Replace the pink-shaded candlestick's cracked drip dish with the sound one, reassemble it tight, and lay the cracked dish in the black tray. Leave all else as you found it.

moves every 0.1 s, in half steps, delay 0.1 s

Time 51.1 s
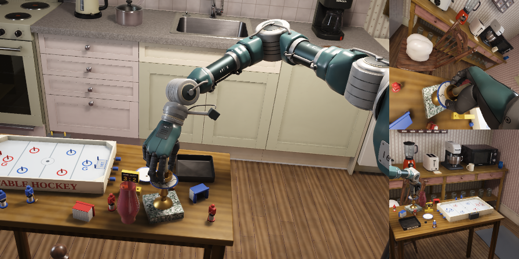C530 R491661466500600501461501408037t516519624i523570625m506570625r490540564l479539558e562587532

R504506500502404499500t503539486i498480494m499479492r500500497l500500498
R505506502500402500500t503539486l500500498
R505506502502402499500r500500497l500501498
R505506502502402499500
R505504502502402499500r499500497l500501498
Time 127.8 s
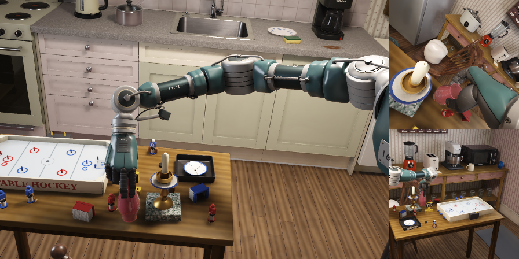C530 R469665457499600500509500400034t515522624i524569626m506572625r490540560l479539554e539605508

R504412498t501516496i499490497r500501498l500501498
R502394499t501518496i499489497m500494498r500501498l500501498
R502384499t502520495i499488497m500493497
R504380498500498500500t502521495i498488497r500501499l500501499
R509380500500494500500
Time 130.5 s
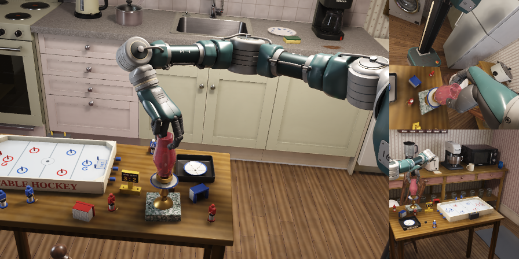C530 R491635467500600500575500434033t515523624i524569626m507572625r490543556l478542551e542594515

hold
R504502498e500496500
R503502501e497492499
R502504499e496498497
R502504499
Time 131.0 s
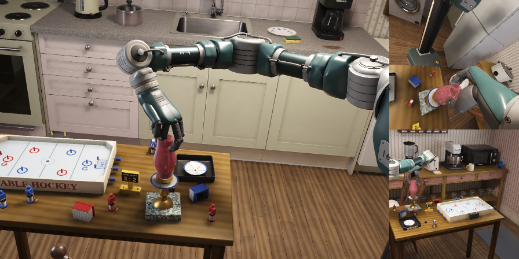C530 R491636467500600500575500434033t515523624i524569626m507572625r490543556l478542551e542593515

R504508498
R504508498
R504508498
R502508499
R502498499
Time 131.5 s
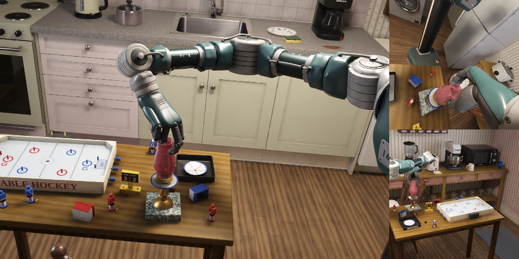C530 R491639467500600500575500434033t515523624i524569626m507572625r490543556l478542551e542594515

R502496499
hold
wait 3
Rt502514497i499491498m499495499
R504496498t501504500i500497500m500498500
Rt500499500i500501500m500501500
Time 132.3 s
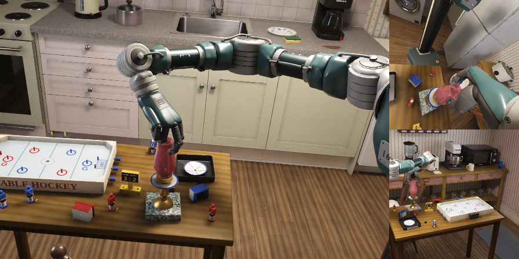C530 R491638467500600500575500434033t515522624i524569626m506572625r490543556l478542551e542594515

Rt500499500i500501500m501501500
Rt500499500i500502500m500502500
R502494499t500498500i500502500m500503500
R502480499t500494500i499508500m500506500r500499502l500499501
R504460498t500489499i499512499m500512500r500498504l500499504
R505432497t500487499i500515499m500514500r501497505l500499503
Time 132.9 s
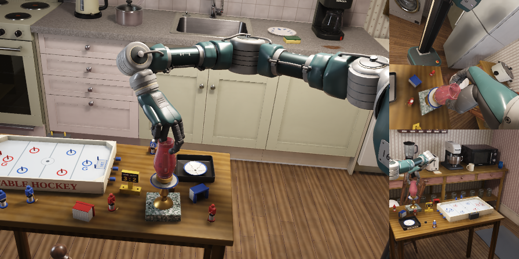C530 R491637467500600500575500434042t515518625i524574626m506576625r490543556l478541551e542593515

R514412497t500490500i500510499m500509500r500499506l501499505
R539414494m500503500
R560430495r500500504l500500503
R560454495l500500502
R545472496r500500502l500500502
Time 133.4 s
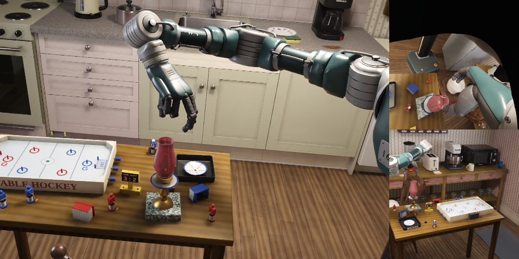C530 R498618466499600500575501434068t515505625i524588625m507588625r490541563l478540557e544588518

R523488497r500500502
R508496498
hold
Rl501499501
hold
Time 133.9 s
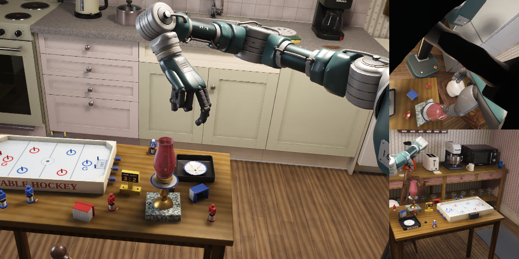C530 R503614466499600500575501434068t515505625i524588625m507588625r490540566l478540559e547587521

hold
hold
hold
hold
hold
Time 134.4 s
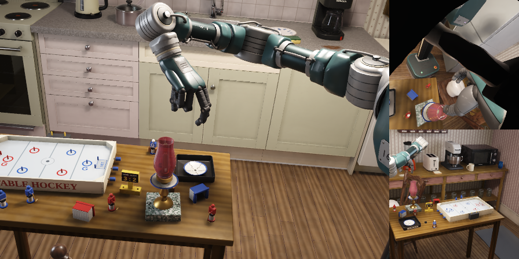C530 R503614466500600500575500434068t515505625i524588625m507588625r490540566l479539560e547587521

hold
hold
hold
hold
hold
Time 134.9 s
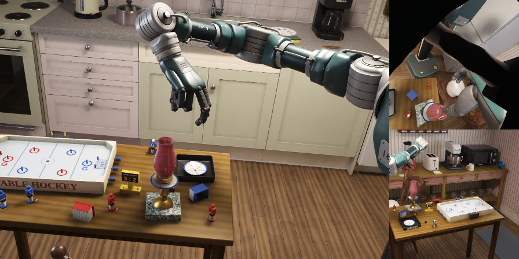C530 R503614466500600500575500434068t515505625i524588625m507588625r490540566l479539560e547587521

done
